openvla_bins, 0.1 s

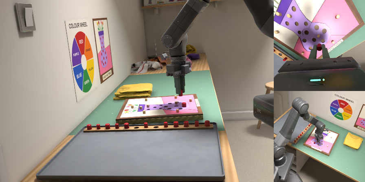R 187 -2 1358, 10 97 22, 73 -22 65, 17. Base. Camera 420, -10 -97 -23

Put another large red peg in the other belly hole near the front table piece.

131 135 132 128 128 128 23 128 128 128
